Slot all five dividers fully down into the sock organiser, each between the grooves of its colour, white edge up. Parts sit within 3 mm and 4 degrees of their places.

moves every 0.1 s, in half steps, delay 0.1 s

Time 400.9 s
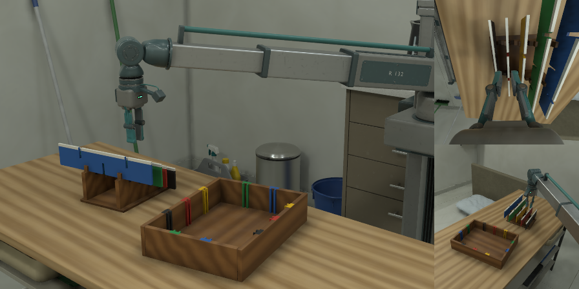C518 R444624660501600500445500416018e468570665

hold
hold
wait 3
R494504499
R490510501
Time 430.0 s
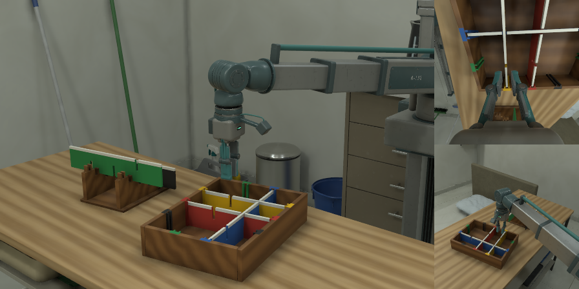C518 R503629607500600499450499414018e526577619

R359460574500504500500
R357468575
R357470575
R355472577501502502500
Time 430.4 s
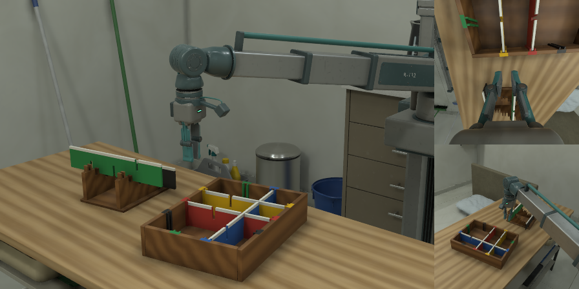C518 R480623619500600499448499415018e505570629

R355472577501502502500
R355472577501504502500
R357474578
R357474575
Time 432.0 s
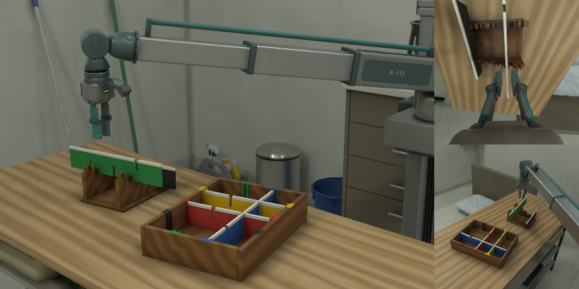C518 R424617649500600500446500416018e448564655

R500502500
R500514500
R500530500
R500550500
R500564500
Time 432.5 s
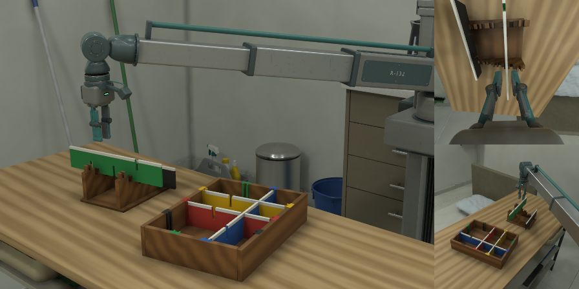C518 R424620649500600500446500416018e448566655

R500568500
R500562500
R500546500
R500530500500500500482
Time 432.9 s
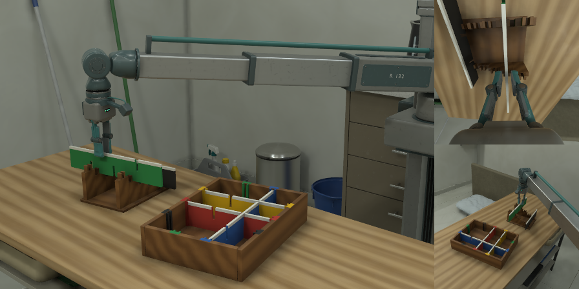C518 R424630649500600500446500416018e448575655

R500518500
hold
R500504500
hold
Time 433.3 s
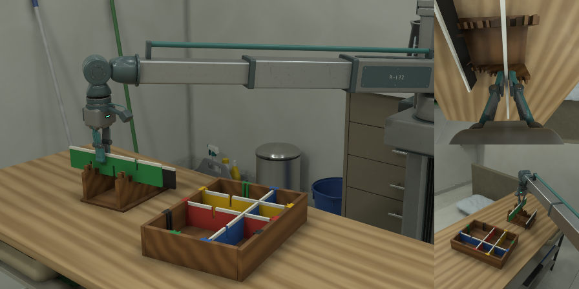C518 R424633649500600500446500416005e448579655

hold
hold
hold
R500484500
R500466500
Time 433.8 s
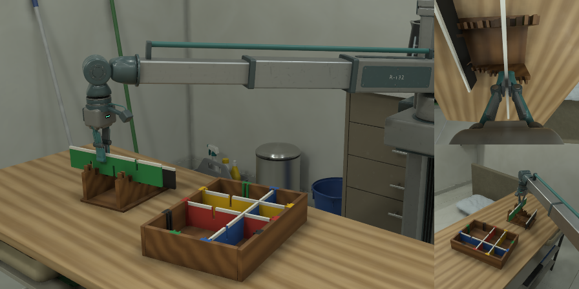C518 R424633649500600500446500416004e448579655

R506440495500504500500
R518424487500508500500
R542422470500520500500
R568430454500532500500
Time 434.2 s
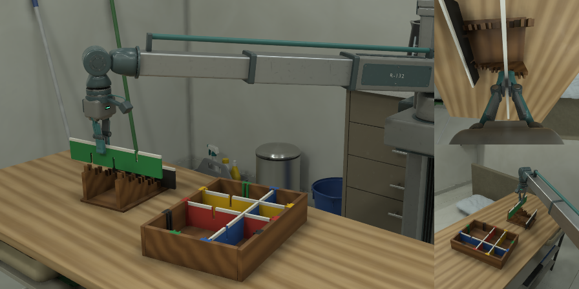C518 R424626648500600500444500417004e448572655

R592450439499548498500
R606468430499562498500
R613486426499570498500
R615498422499574498500
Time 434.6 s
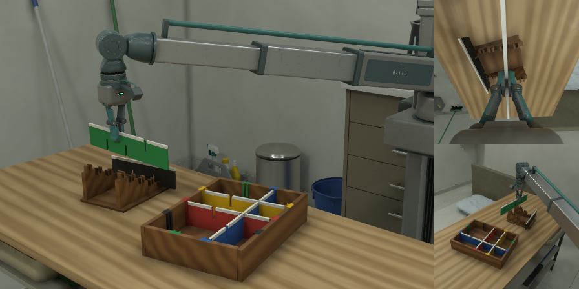C518 R437616639500600500426500432004e461563647

R616506421499576498500
R616508421497576500500
R616510421497576500500
R615510422497576500500
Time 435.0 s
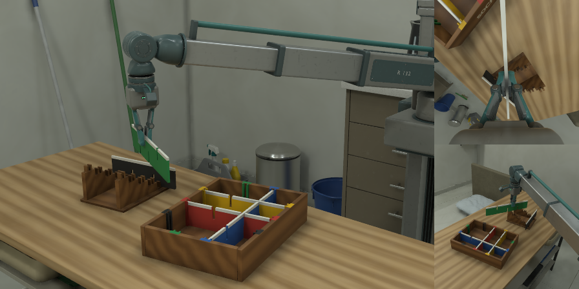C518 R456617626500600499405500469004e479564636

R616510421497576500500
R615512422497574500500
R615514422497572500500
R613516424497570500500
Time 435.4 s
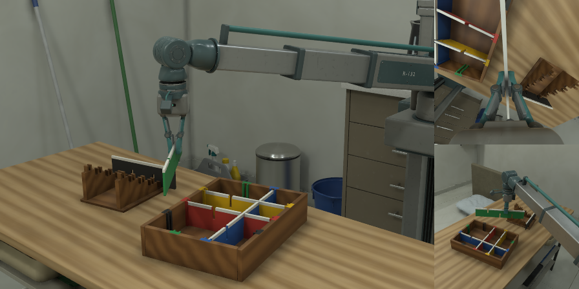C518 R475618613499600498401499512004e498566626

R609522427497558500500
R601528434499544498500
R577536449499526498500
R553540464499514498500
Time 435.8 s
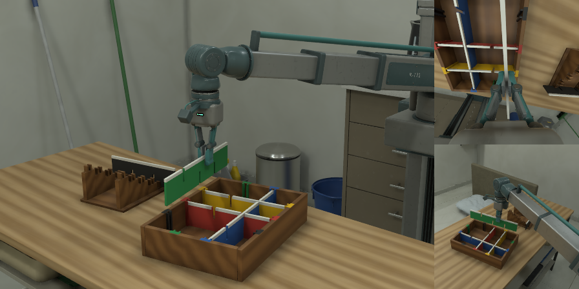C518 R494622601498600497411500545004e515569616

R527536480
R512528493
R503516497
hold
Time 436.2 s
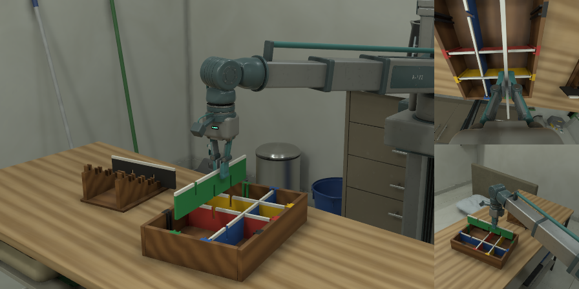C518 R501628596499600497414500550004e522574612

hold
hold
R500510500
R500518500
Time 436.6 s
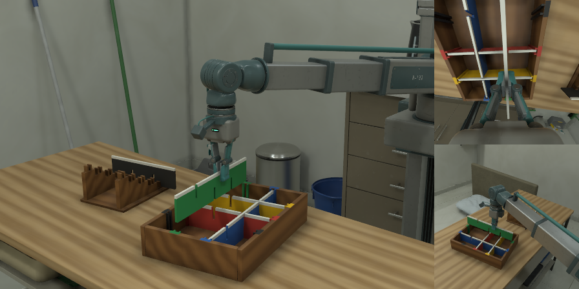C518 R501629596499600497414500550004e522575612

R501522502
R501518504
R501512504
R501512502503500500500
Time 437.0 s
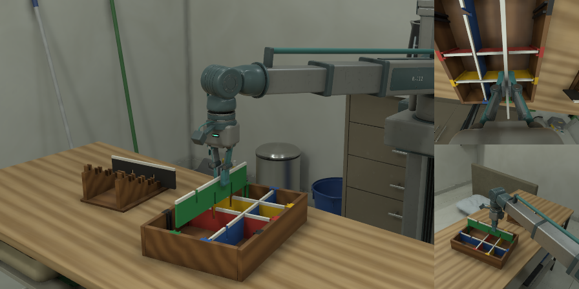C518 R501632597499600497413500550004e522578612

R500516500504500499500
R500522497
R499530498503500497500
R497538497503500497500
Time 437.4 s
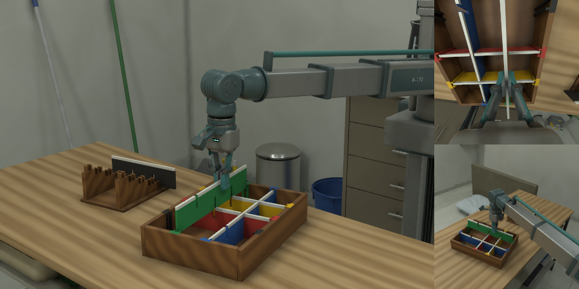C518 R501635597499600499413500550004e522580612

R499544498
R499548498
R500546500
R500544500
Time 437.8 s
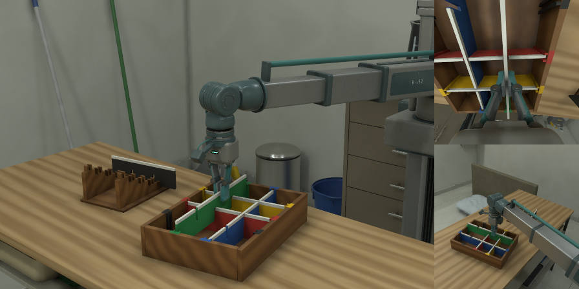C518 R500642596500600500414500550004e521586611

R500538500
R500530500
R500518500
hold
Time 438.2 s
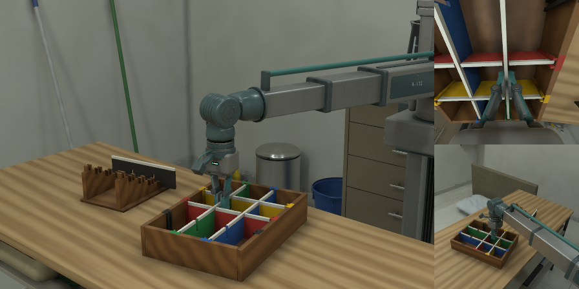C518 R500648596500600500414500550004e521592611

hold
R500506500500500500512
hold
R500504500
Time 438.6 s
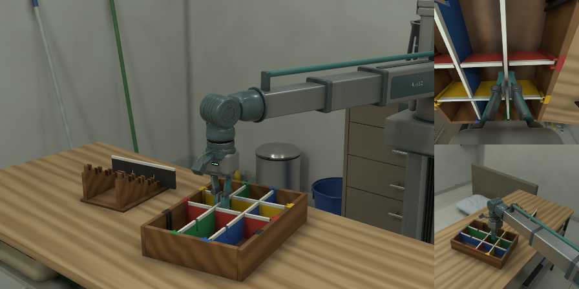C518 R500648596500600500414500550007e521592611

R500494500
R500482500
R500466500
R498438501500498500500
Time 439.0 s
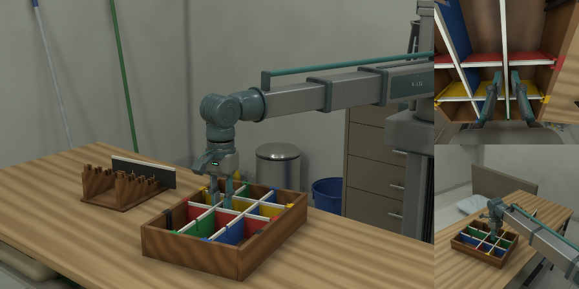C518 R500647596500600500414500550018e521592611

R495412507500494500500
R481400524500484500500
R466402544500472500500
R448420569500456500500
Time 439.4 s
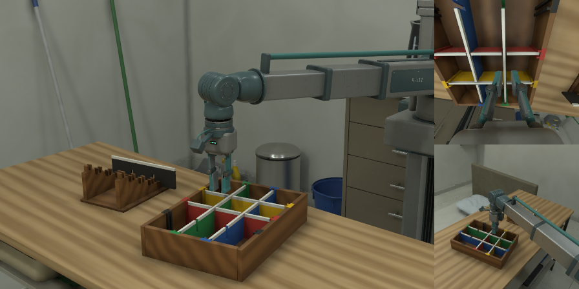C518 R499634598500600500411500546018e520581612

R434438589500442500500
R424462603500430500500
R416478609500426500500
R416492612500424500500
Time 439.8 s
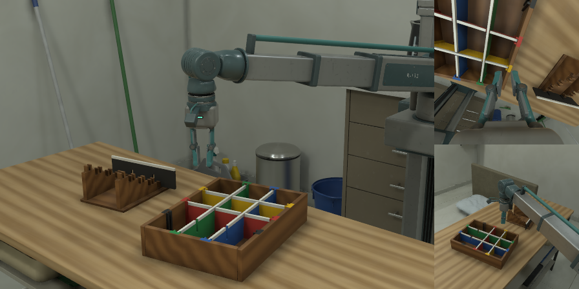C518 R488624613500600500401500515018e511571623

R416500612500424500500
R416504612501422502500
R415504613501422502500
R415504613501422502500
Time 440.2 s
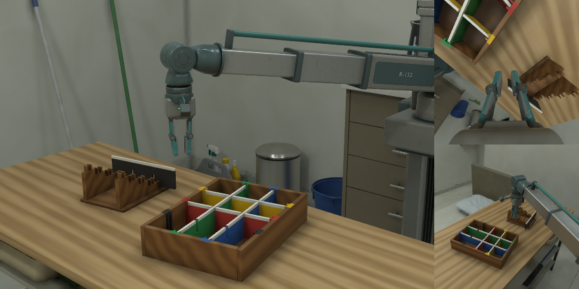C518 R474623631500600499404500472018e499570639

R415504613502422499500
R416506612502424499500
R416506609500428500500
R420508606501440502500
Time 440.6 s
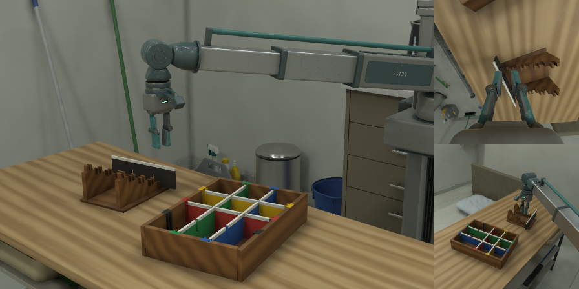C518 R460624650501600500425500434018e485571655

R424512600501454502500
R440520578501472502500
R458528556500486500500
R477530532500494500500
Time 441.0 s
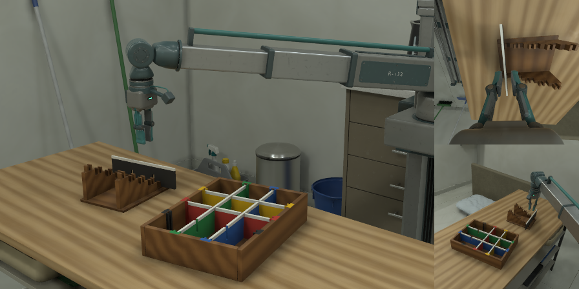C518 R449626665500600500444500417018e474572669

R490526513
hold
R500508500
R500502500
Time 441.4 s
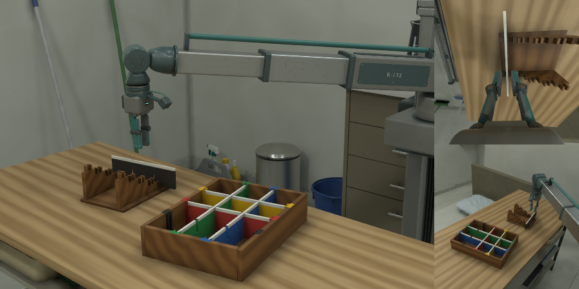C518 R447630668500600500446500416018e471576673

hold
hold
R500512500
R500528500
R500552500
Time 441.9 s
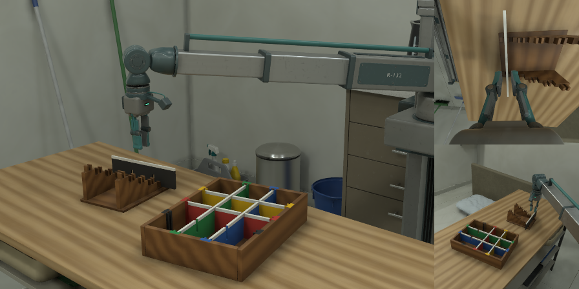C518 R447631668500600500446500416018e471577673

R500566500
R500570500
R500562500
R500546500
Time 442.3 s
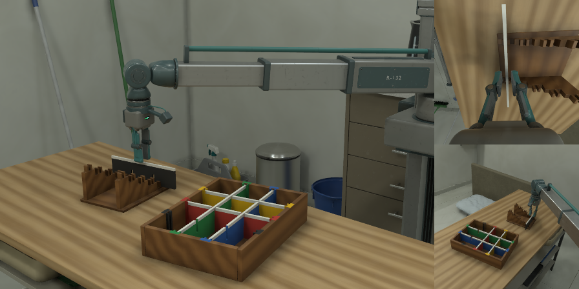C518 R447642668500600500446500416018e471585673

R500530500500500500482
R500516500
R500508500
hold
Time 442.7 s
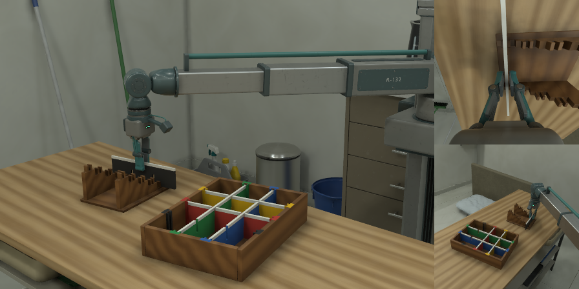C518 R447647668500600500446500416005e471591673

hold
hold
hold
R500486500
R502466499
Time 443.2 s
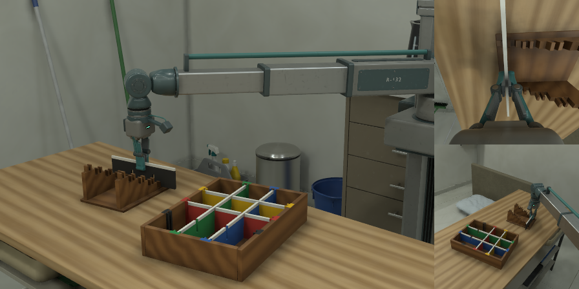C518 R447647668500600500446500416004e471591673

R505436491
R512416474
R526410444
R541418411
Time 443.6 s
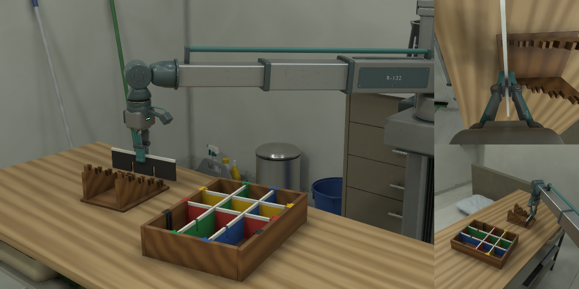C518 R447639667500600500446500416004e472584672

R556436383
R565454365
R568470354
R572480349499498498500
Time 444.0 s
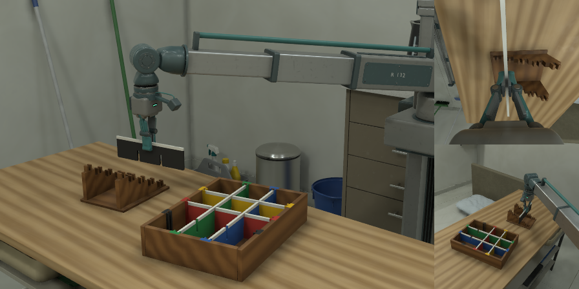C518 R455627650500600500446500416004e479573657

R572486349497498497500
R573488348497496497500
R572488349
R573488348497496497500
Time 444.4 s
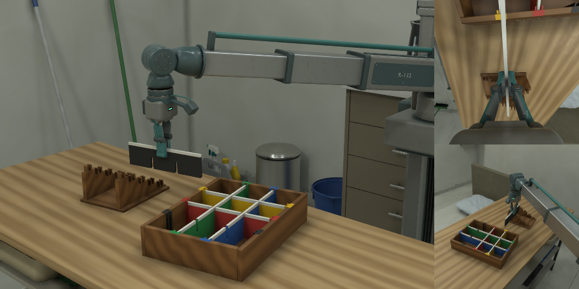C518 R467624625501600500446500416004e489571635

R572488349
R572490349496498495500
R570492347497498497500
R572496349497496497500
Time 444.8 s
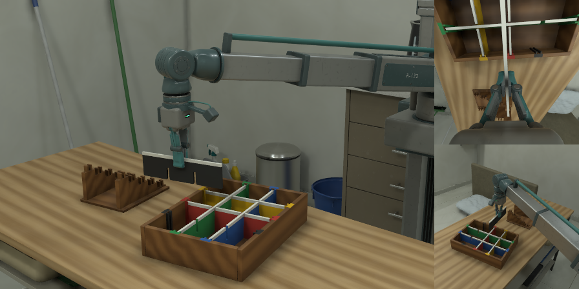C518 R479622600502600499448500415004e498569613

R568502357497496497500
R563510372
R546522402
R532532432
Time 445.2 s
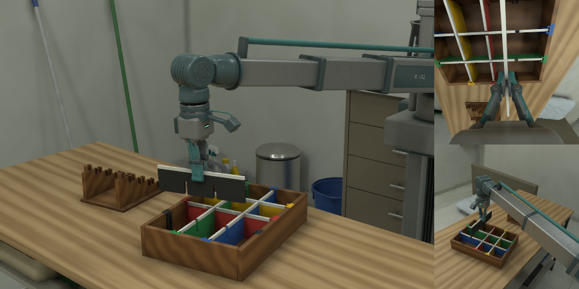C518 R490622576504600498450500414004e507569592

R516532463
R507528484
hold
R500508500
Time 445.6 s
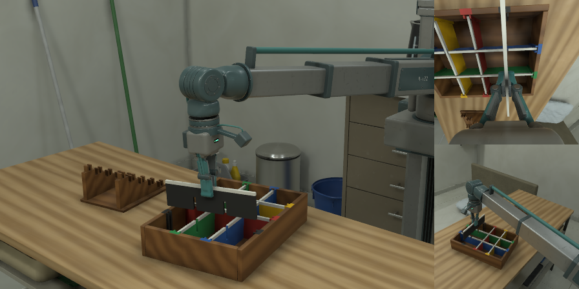C518 R494627567504600498450500414004e510573584

hold
hold
R500510500
R500520500
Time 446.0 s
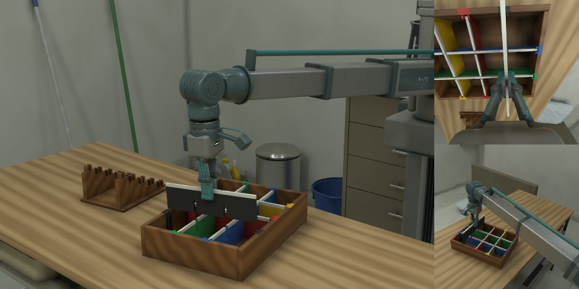C518 R494628567504600497450500414004e510574584

R498522501
R497518503
R497514503501500502500
R498514501
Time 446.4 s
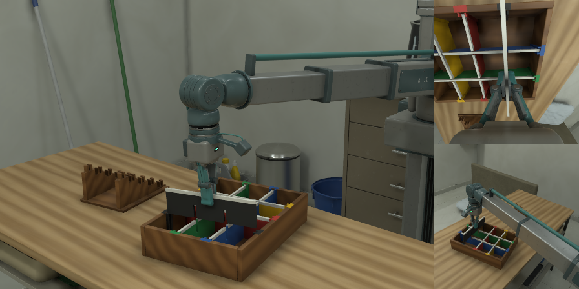C518 R494631567504600497450500414004e510577584

R502518499503500503500
R503524500502500506500
R504532499502500506500
R504540499502500506500
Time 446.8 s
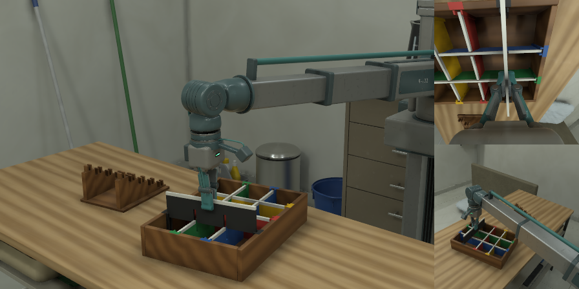C518 R494634567502600499450500414004e511579584

R503544497
R502546499
R500546500
R500546500
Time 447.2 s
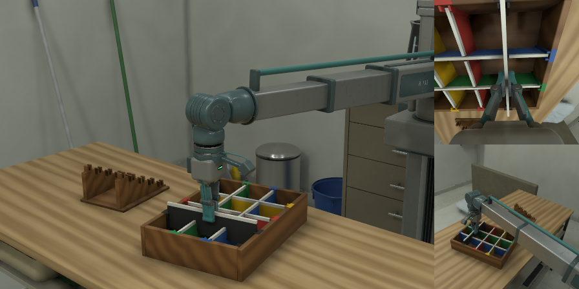C518 R494642567500600500450500414004e513585583

R500538500
R500530500
R500518500
hold
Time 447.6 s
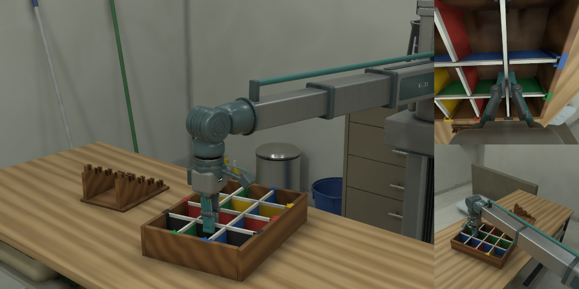C518 R494648567500600500450500414004e513591583

hold
R500508500502500499512
R500506500
R500504500
R500502500500500500500
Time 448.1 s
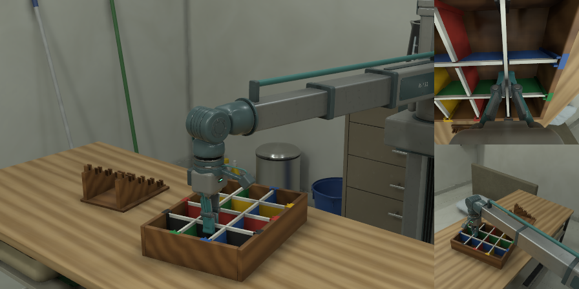C518 R494648567500600500450500414004e513592583

R500490500
R500474500
R500446500
R500422500500500500540
R500398500500500500533
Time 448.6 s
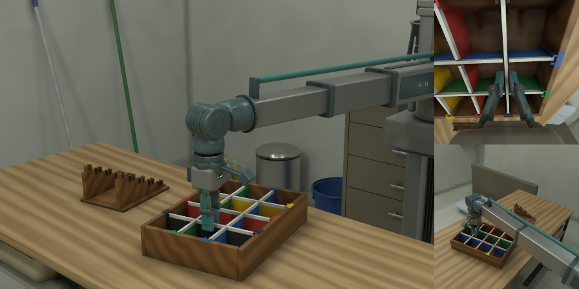C518 R494644567500600500450500414017e513589583

R500382500500500500540
R500376500500500500528
R500382500
R500404500
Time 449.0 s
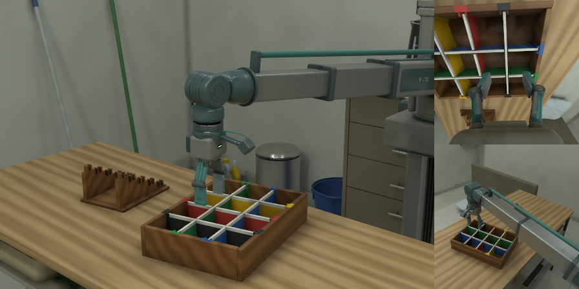C518 R494626567500600500450500414069e513573583

R500426500
R500454500
R500474500
R500490500
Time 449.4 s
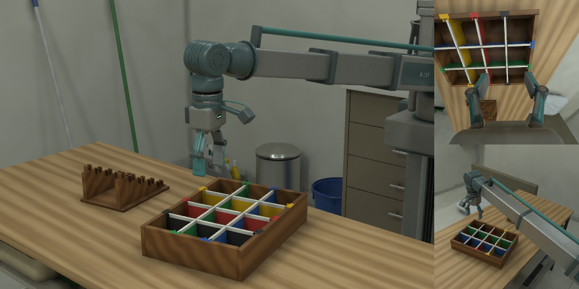C518 R494612567500600500450500414070e513560583

hold
hold
hold
R500500500
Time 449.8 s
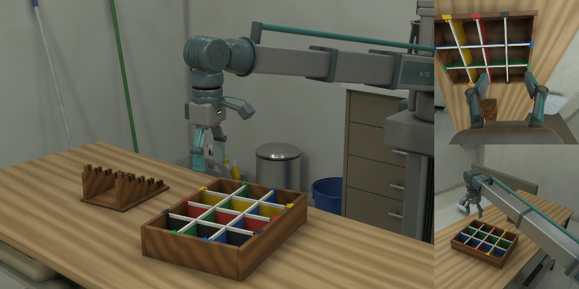C518 R494611567500600500450500414070e513559583

hold
hold
hold
hold
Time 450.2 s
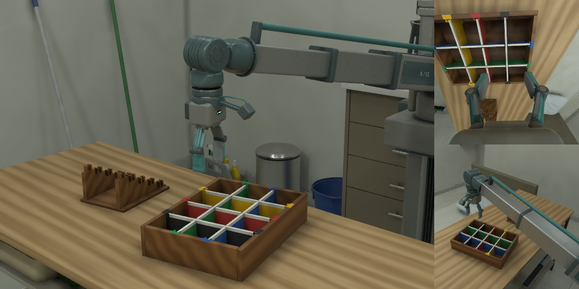C518 R494611567500600500450500414070e513559583

hold
hold
hold
hold
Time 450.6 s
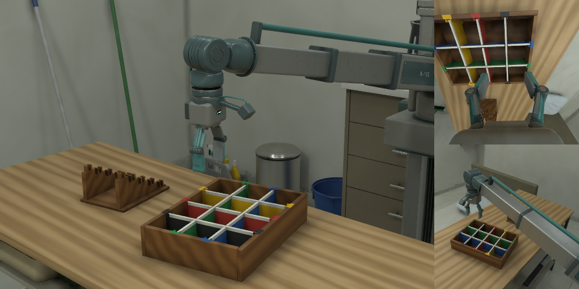C518 R494611567500600500450500414070e513559583

done
